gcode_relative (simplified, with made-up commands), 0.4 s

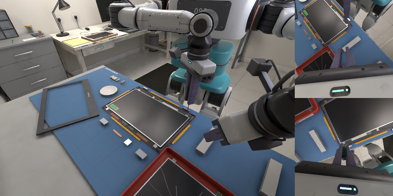R 355 88 98, 0 0 -100, -62 -78 0, 13. L 493 211 119, -30 -40 -87, -80 60 0, 16. Base. Camera 793 226 443, -63 -48 -61, -59 80 -2

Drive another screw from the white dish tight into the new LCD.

T1 G91 G1 X-0.7 Y0.3 Z-0.1 A-0.1 B0.0 C-48.2 S0.0
